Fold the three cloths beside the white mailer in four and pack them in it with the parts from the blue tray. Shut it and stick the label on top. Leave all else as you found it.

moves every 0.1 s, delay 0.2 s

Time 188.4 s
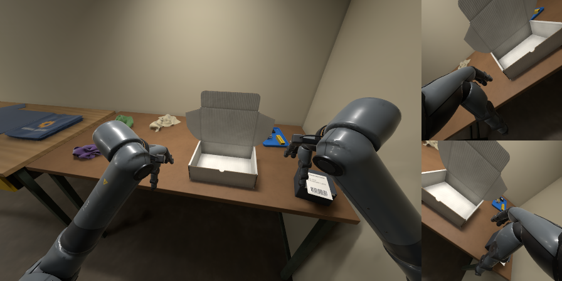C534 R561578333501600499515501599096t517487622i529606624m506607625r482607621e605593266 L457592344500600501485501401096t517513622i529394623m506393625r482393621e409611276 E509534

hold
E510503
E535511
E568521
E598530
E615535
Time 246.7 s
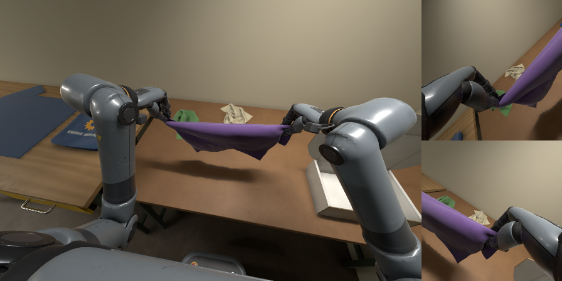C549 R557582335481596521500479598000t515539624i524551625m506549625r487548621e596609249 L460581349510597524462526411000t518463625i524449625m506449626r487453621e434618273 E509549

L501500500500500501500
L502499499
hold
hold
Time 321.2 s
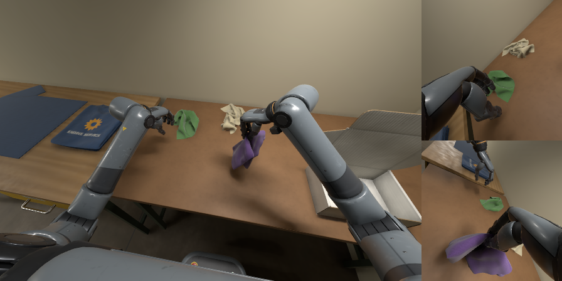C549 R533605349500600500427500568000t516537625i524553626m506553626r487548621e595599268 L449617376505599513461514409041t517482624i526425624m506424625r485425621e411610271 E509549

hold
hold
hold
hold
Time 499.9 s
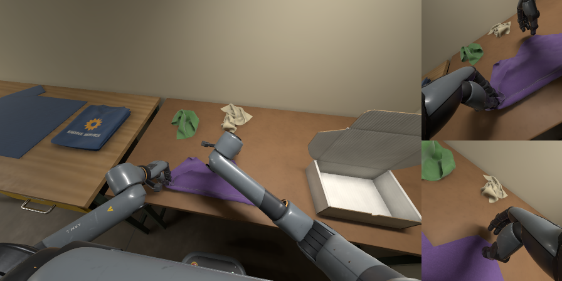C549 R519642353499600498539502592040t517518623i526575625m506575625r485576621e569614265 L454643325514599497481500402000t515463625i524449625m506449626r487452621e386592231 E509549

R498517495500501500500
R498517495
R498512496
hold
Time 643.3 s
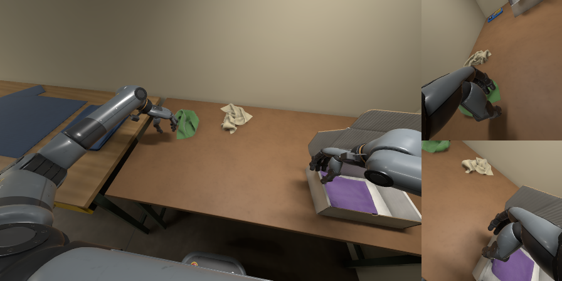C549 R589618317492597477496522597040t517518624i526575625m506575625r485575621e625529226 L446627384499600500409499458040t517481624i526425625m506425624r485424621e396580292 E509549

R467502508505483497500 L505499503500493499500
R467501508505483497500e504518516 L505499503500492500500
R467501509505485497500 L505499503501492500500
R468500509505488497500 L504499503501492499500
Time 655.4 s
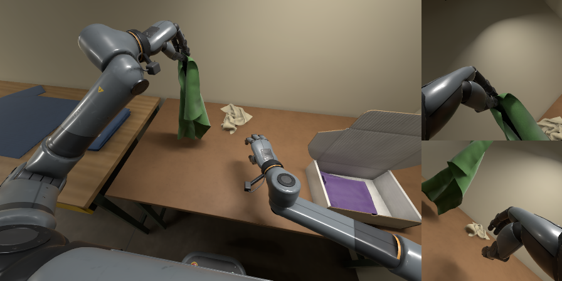C549 R539621343493577563491436577040t517518624i526575625m506575625r485575621e616590241 L481537375539567563465574442000t516462624i524449625m506449625r487453621e398583291 E509549

R502504494505500501500 L517470484506498497500
R502504494505499501500 L517471484506498496500
R501503495504499500500 L515477486505499497500
R501502496503500500500 L510484490503500498500
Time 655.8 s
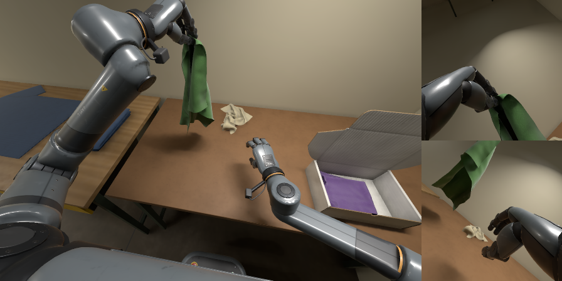C549 R539622341491572569491431572040t517518624i526575625m506575625r485575621e616591237 L488524369541559569471580448000t516462624i524449625m506449625r487453621e403582297 E509549

L505491495502500499500
hold
hold
hold
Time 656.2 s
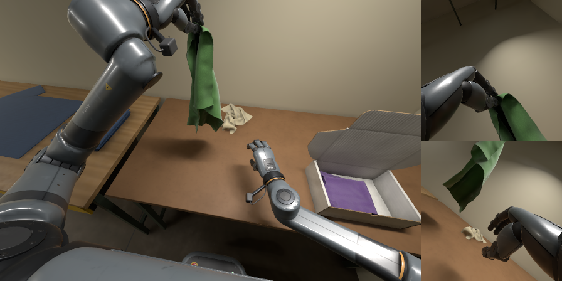C549 R539622340491571570491429570040t517518624i526575625m506575625r485575621e616592235 L490521367541557571472582450000t516462624i524449625m506449625r487453621e405580300 E509549

hold
hold
hold
hold
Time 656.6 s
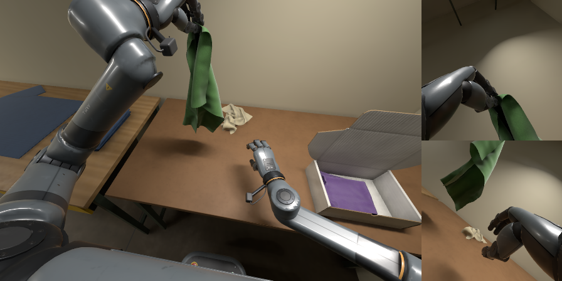C549 R539622340491571570491429570040t517518624i526575625m506575625r485575621e616592235 L490521367541557571472582450000t516462624i524449625m506449625r487453621e405581300 E509549

hold
hold
hold
hold
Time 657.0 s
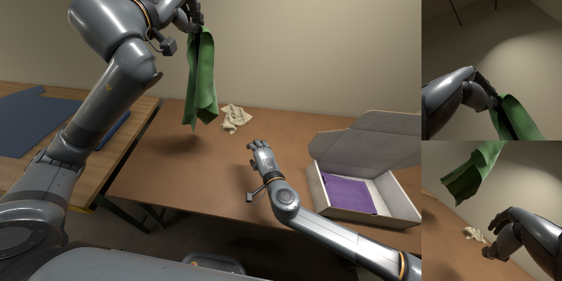C549 R539622340491571570491430570040t517518624i526575625m506575625r485575621e616592235 L490521367541557571472582450000t516462624i524449625m506449625r487453621e405581300 E509549

hold
hold
hold
hold
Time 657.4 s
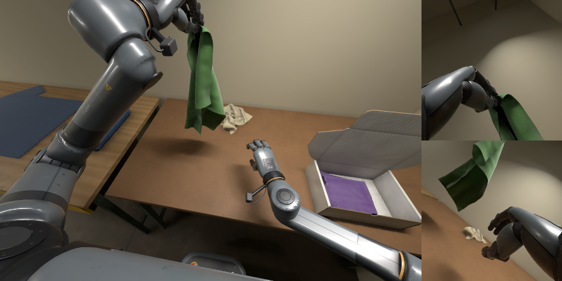C549 R539622340491571570491430570040t517518624i526575625m506575625r485575621e616592235 L490521367541557571472582450000t516462624i524449625m506449625r487453621e405581300 E509549

hold
hold
hold
hold
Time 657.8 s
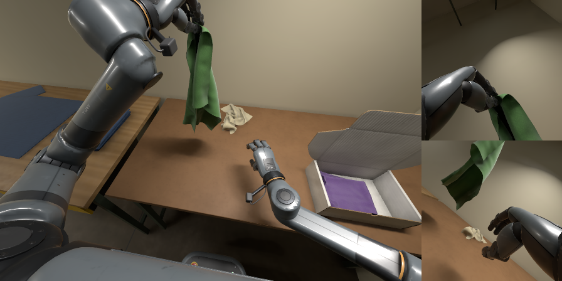C549 R539622340491571570491430570040t517518624i526575625m506575625r485575621e616592235 L490521367541557571472582450000t516462624i524449625m506449625r487453621e405581300 E509549

hold
hold
hold
hold
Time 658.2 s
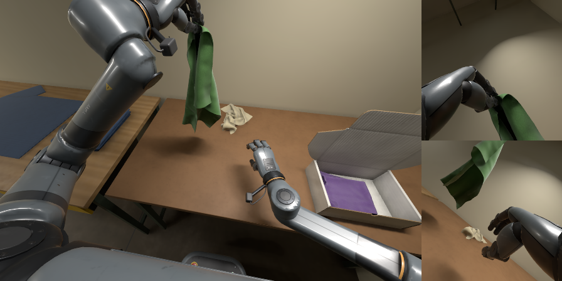C549 R539622340491571570491430570040t517518624i526575625m506575625r485575621e616592235 L490521367541557571472582450000t516462624i524449625m506449625r487453621e405581300 E509549

hold
hold
hold
hold
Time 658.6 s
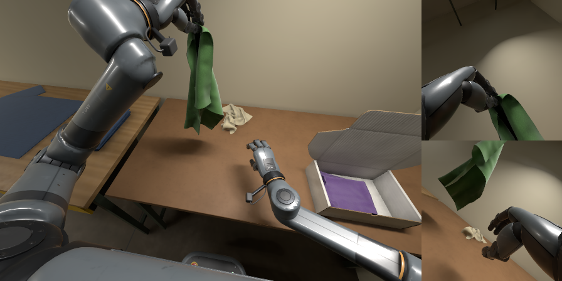C549 R539622340491571570491430570040t517518624i526575625m506575625r485575621e616592235 L490521367541557571472582450000t516462624i524449625m506449625r487453621e405581300 E509549

hold
hold
hold
hold
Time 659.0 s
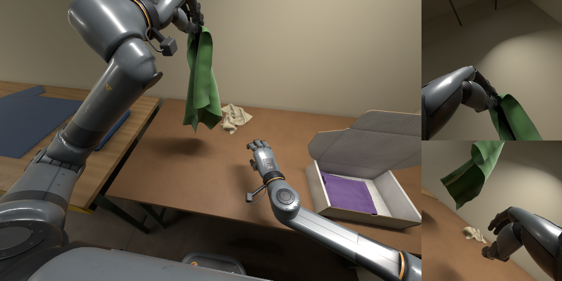C549 R539622340491571570491430570040t517518624i526575625m506575625r485575621e616592235 L490521367541557571472582450000t516462624i524449625m506449625r487453621e405581300 E509549

hold
hold
hold
hold
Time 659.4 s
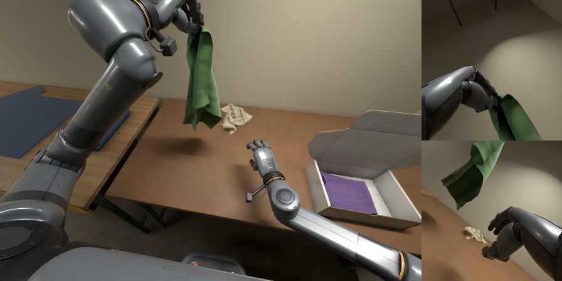C549 R539622340491571570491430570040t517518624i526575625m506575625r485575621e616592235 L490521367541557571472582450000t516462624i524449625m506449625r487453621e405581300 E509549

hold
hold
hold
hold
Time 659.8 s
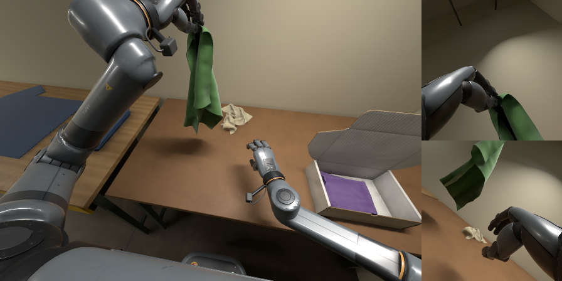C549 R539622340491571570491430570040t517518624i526575625m506575625r485575621e616592235 L490521367541557571472582450000t516462624i524449625m506449625r487453621e405581300 E509549

hold
hold
hold
hold
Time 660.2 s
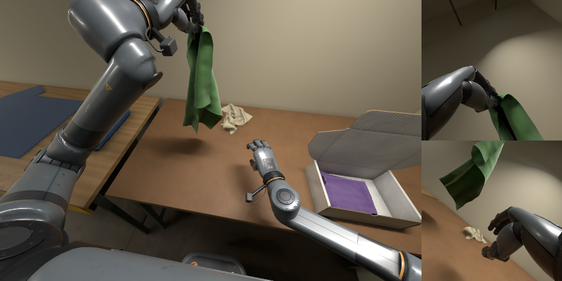C549 R539622340491571570491430570040t517518624i526575625m506575625r485575621e616592235 L490521367541557571472582450000t516462624i524449625m506449625r487453621e405581300 E509549

hold
hold
hold
hold
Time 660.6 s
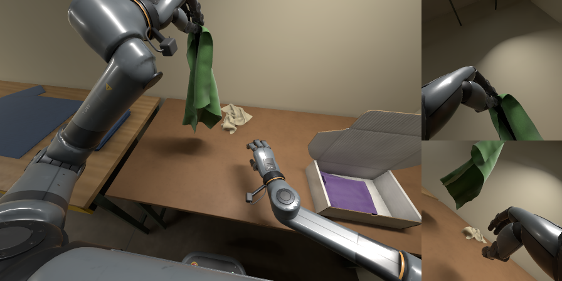C549 R539622340491571570491430570040t517518624i526575625m506575625r485575621e616592235 L490521367541557571472582450000t516462624i524449625m506449625r487453621e405581300 E509549

hold
hold
hold
R497499499500501503500r500501500
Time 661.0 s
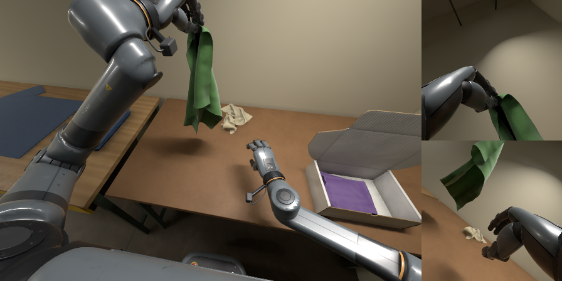C549 R539622340491571570491430570040t517518624i526575625m506575625r485575621e616592235 L490521367541557571472582450000t516462624i524449625m506449625r487453621e405581300 E509549

R494497498501503507500t500498500i500502500m500503500r500503500
R490495498501505511500
R487494499501506514500m500502500
R485494499501507515500i500501500
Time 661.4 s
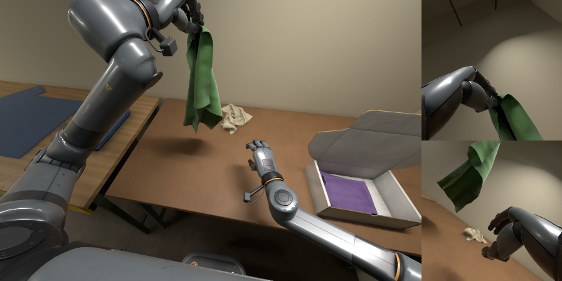C549 R537621340488569571501429570043t517517624i526577625m506577625r485577621e613595235 L490521367541557571472582450000t516462624i524449625m506449625r487453621e405581300 E509549

R484494499501507515500e483519501
R483494500501507515500
R483495500501506515500
R483495500501506516500
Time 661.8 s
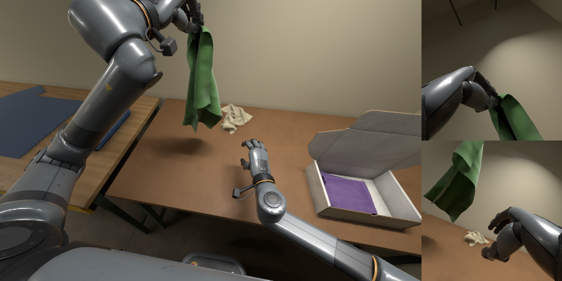C549 R530618339480565573524431568045t517516624i526577625m506578625r485578621e606604235 L490521367541557571472582450000t516462624i524449625m506449625r487453621e405581300 E509549

R482495501501507516500
R481494501501507515500
R481494501501506515500e475516505
R481495502501506515500e474515506
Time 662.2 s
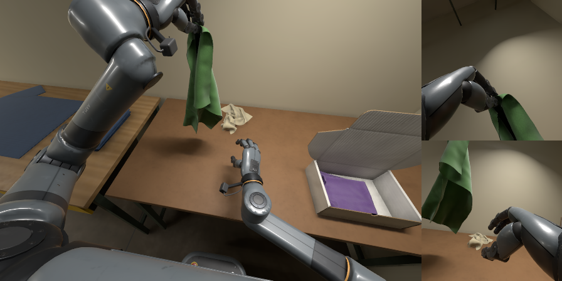C549 R522616340473558577546438563045t517516624i526577625m506578625r485578621e595612235 L490521367541557571472582450000t516462624i524449625m506449625r487453621e405581300 E509549

R481495503501507515500e472514505
R480495502501507515500
R479495502501506515500
R479495503501505515500
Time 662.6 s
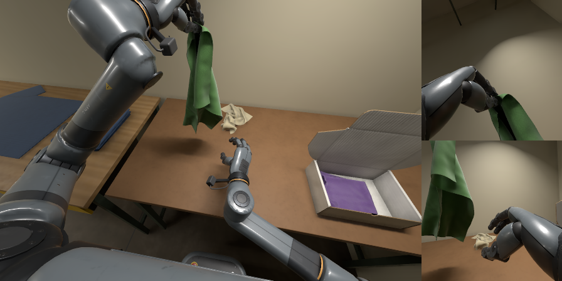C549 R513613341468550580565450557045t517516624i526577625m506578625r485578621e583618237 L490521367541557571472582450000t516462624i524449625m506449625r487453621e405581300 E509549

R480495506500505516500
R479495508500505517500
R478495511500504516500
R478495513500504516500
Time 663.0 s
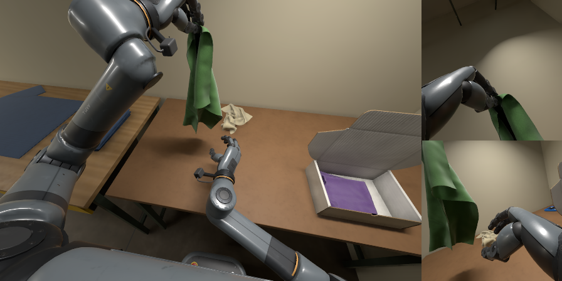C549 R503611344463540584581470550045t517516624i526577625m506578625r485578621e569622239 L490521367541557571472582450000t516462624i524449625m506449625r487453621e405581300 E509549

R478495515500504516500e471501515
R477496516501504516500
R477496517501504515500
R481496514500503513500
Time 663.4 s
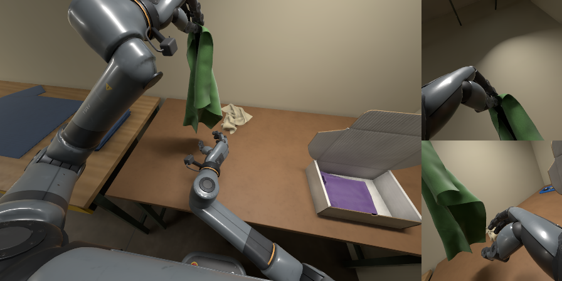C549 R494609350460532586588487546045t517516624i526577625m506578625r485578621e557623244 L490521367541557571472582450000t516462624i524449625m506449625r487453621e405580300 E509549

R487497510500502509500e487496513
R493499505500501505500e497497511
hold
hold
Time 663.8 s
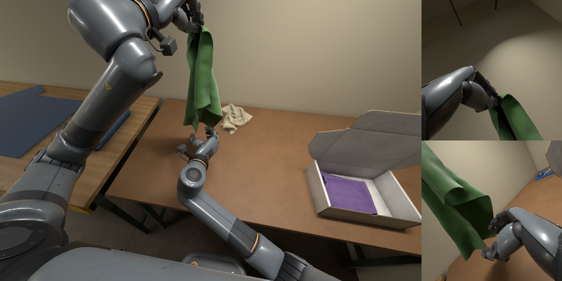C549 R488607355459526588591500542045t517516624i526577625m506578625r485578621e550621250 L490521367541557571472582450000t516462624i524449625m506449625r487453621e405580300 E509549

hold
hold
hold
hold
hold
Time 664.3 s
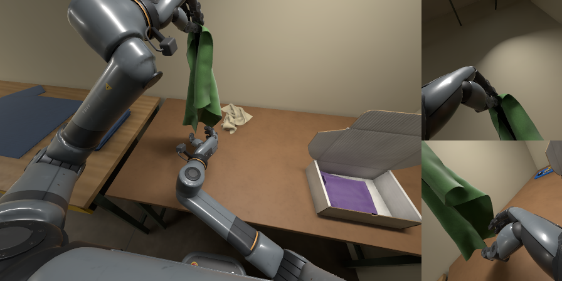C549 R488607355459526588591500542045t517516624i526577625m506578625r485578621e550621250 L490521367541557571472582450000t516462624i524449625m506449625r487453621e405580300 E509549

hold
hold
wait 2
R499501503e501498505
R497502507e501496512
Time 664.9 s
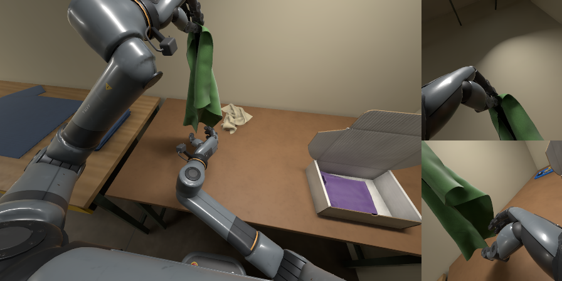C549 R488607355459526588591500542045t517516624i526577625m506578625r485578621e550621250 L490521367541557571472582450000t516462624i524449625m506449625r487453621e405580300 E509549

R494503512e501494518
R492504516e498493519
R491505517e498492520
R492504516e500491522
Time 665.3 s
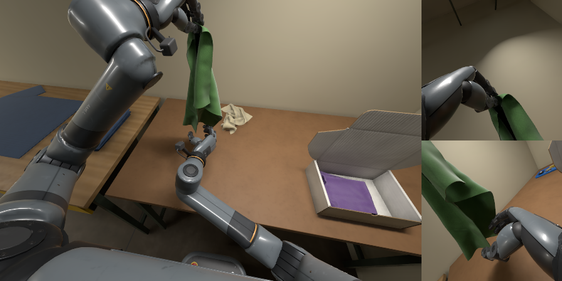C549 R486609359459526588591500542045t517516624i526577625m506578625r485578621e550619256 L490521367541557571472582450000t516462624i524449625m506449625r487453621e405581300 E509549

R494503513e501492519
R496502509e500493513
R498501504e500496507
hold
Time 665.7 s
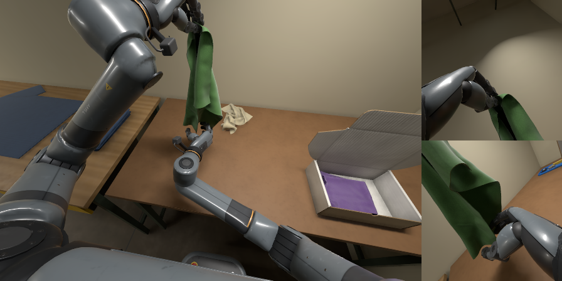C549 R483611365459526588591500542045t517516624i526577625m506578625r485578621e550615264 L490521367541557571472582450000t516462624i524449625m506449625r487453621e405581300 E509549

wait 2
R500500500
Rt500504500i500497500m500496500r500497500
Rt500506500i500495500m500494500r500495500
hold
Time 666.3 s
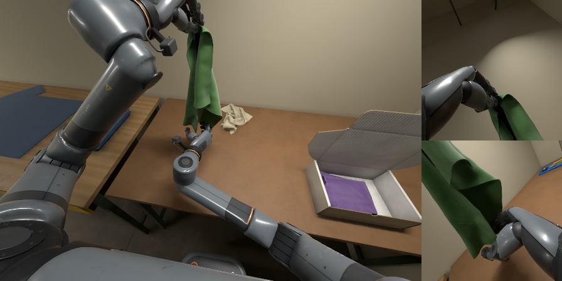C549 R483611366459526588591500542041t517518624i526576625m506576625r485576621e550615264 L490521367541557571472582450000t516462624i524449625m506449625r487453621e405581300 E509549

Rt500505500i500495500m500494500r500496500
Rt500505500i500495500m500494500r500496500
Rt500505500i500495500m500494500r500496500
Rt500505500i500495500m500494500r500496500
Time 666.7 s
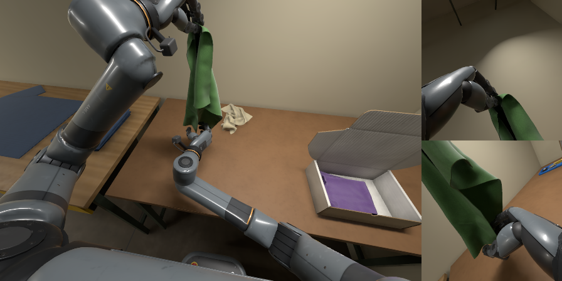C549 R483611366459526588591500542027t517525624i526569625m506568625r485571621e550615265 L490521367541557571472582450000t516462624i524449625m506449625r487453621e405581300 E509549

Rt500505500i500495500m500494500r500496500
Rt500505500i500495500m500494500r500496500
Rt500506500i500495500m500494500r500496500
Rt500506500i500495500m500494500r500496500
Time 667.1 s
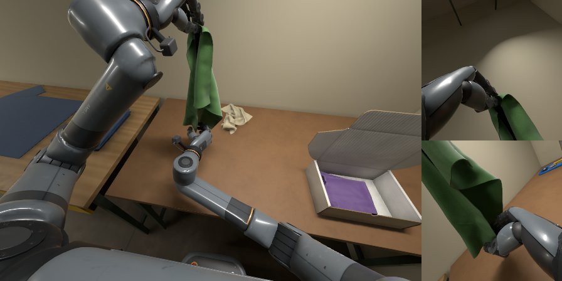C549 R483611366459526588591500542016t517530624i525564625m506561625r486566621e550615265 L490521367541557571472582450000t516462624i524449625m506449625r487453621e405581300 E509549

Rt500506500i500495500m500494500r500496500
Rt500506499i500495500m500494499r500496500
Rt500506499i500495500m500495499r500496500
Rt500505500i499495500m500494500r500496500
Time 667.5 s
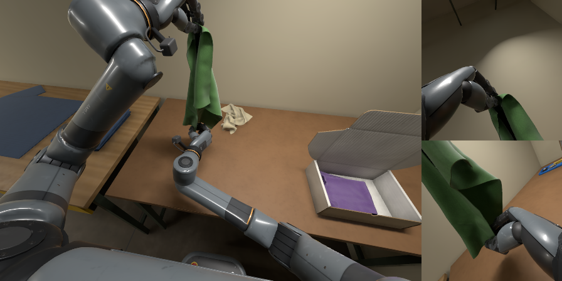C549 R483611366459526588591500542002t517537624i524558625m506554625r486561621e550615265 L490521367541557571472582450000t516462624i524449625m506449625r487453621e405581300 E509549

Rt500504500i499494500r500496500
Rt500506500i499494500r500496500
Rt500504499i499494499r500495500
Rt501512496i499493497m500494497r501491500
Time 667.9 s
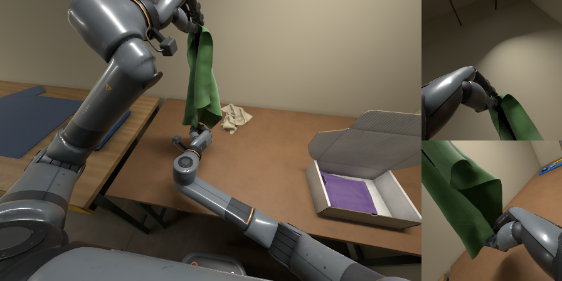C549 R483611366459526588591500542000t517538625i524554626m506551626r487556621e550615265 L490521367541557571472582450000t516462624i524449625m506449625r487453621e405581300 E509549

Rt502520493i499489496m500492496
Rt503525491i499487495m500491496
hold
Rt502523491
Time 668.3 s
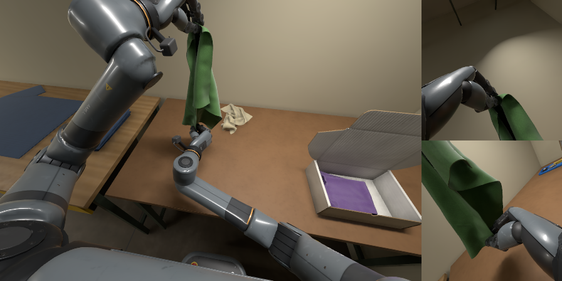C549 R483611366459526588591500542000t517540625i524553626m506550626r487548621e550615265 L490521367541557571472582450000t516462624i524449625m506449625r487453621e405581300 E509549

hold
Rm500492495
hold
hold
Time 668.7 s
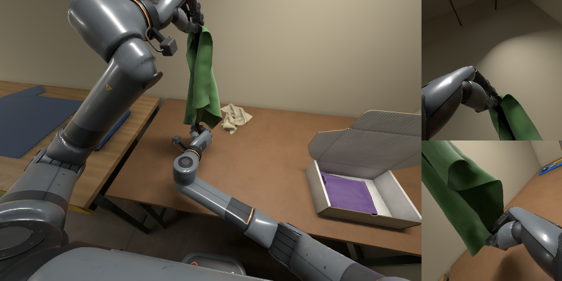C549 R483611366459526588591500542000t517540625i524553626m506550626r487547621e550615265 L490521367541557571472582450000t516462624i524449625m506449625r487453621e405581300 E509549

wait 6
R508498499500500496500 L496501500
R517496499501500492500 L491502501
R527494498502499487500 L485504502
R534491498502499483500 L482505502
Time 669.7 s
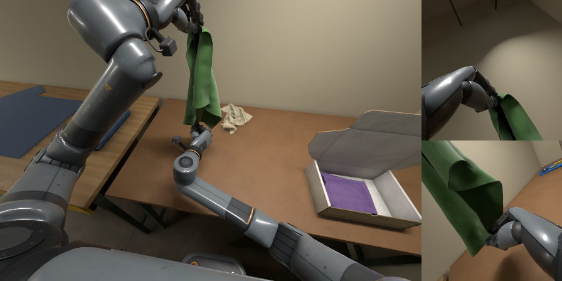C549 R486610365461528588590494542000t517540625i524553626m506550626r487547621e553615264 L488521367541557571472582450000t516462624i524449625m506449625r487453621e404581299 E509549

R536490498502499482500e535498499 L481507502
R535489498503499482500m500492496e536495500 L481509503
R534488498503499481500e535494499 L482510503
R532487498502499481500e533493498 L484511502499499501500
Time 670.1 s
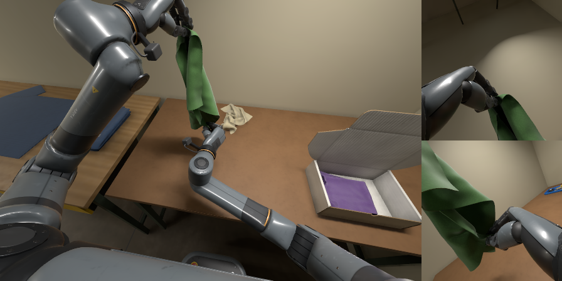C549 R501606365467534588585470544000t517540625i524553626m506550626r487547621e567615263 L480524368541557571472582450000t516462624i524449625m506449625r487453621e399584292 E509549

R532485498502498481500e534491497 L485512502
R532484498501498482500e535488497 L486513503498500501500
R533483498500497482500 L487516504497500502500
R532482498500497482500 L488519504497500502500
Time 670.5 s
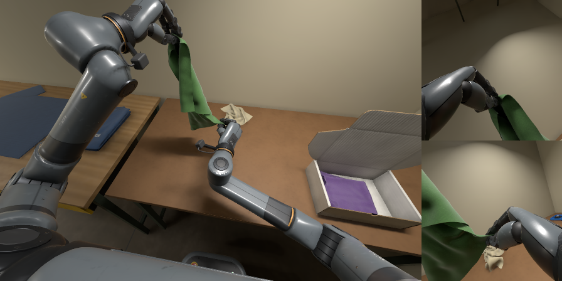C549 R514601364474540588573449545000t517540625i524553626m506550626r487547621e582611262 L474529369541558570471581449000t516462624i524449625m506449625r487453621e396586286 E509549

R532481498501497482500 L488521504497500501500
R530479498501497482500e535477495 L489523505497500501500
R528478499500497481500 L490524505497499502500
R526477499500497481500 L490525504497499502500
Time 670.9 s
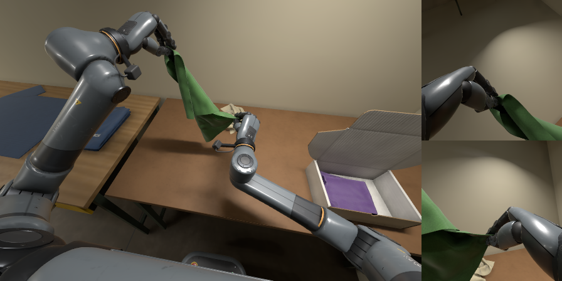C549 R528593363482545587555431547000t516540624i524553626m506550626r487547621e597603260 L468537371539562568469578446000t516462624i524449625m506449625r487453621e393589280 E509549

R521476498500497482500 L491526504497500502500
R516475498500497482500 L492526503
R512473499501496482500e522471500 L492526502498500501500
R508472499501495482500 L493526500497500502500
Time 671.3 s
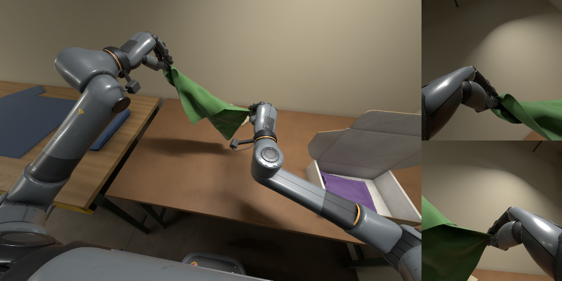C549 R539582362492550586528418550000t516541624i524553626m506550626r487547621e609592258 L464550373537566565467575443000t516462624i524449625m506449625r487453621e391592273 E509549

R506469499501495482500 L494526499
R505468498502495483500 L495526498498500501500
R503472498502495486500e513472500 L496522498
R501479499501496490500 L498516498499500501500
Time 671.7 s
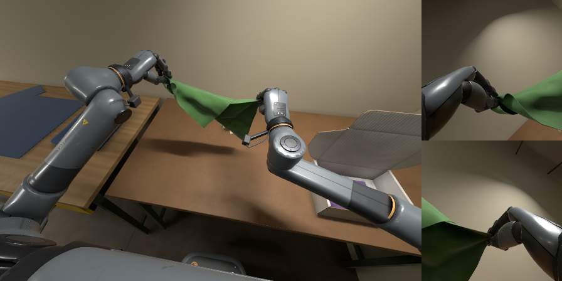C549 R542571362498550587505413550000t516541624i524553626m506550626r487547621e616579258 L461560373536569563466573440000t516462624i524449625m506449625r487453621e391595267 E509549

R501489500500498495500 L499508499
L499503500
hold
hold
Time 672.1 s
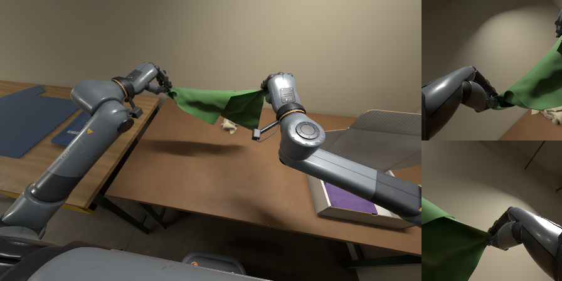C549 R543563362500549587491413548000t516541624i524553626m506550626r487547621e619573258 L461566372536570562465572439000t516462624i524449625m506449625r487453621e391596264 E509549

R500500500
hold
hold
hold
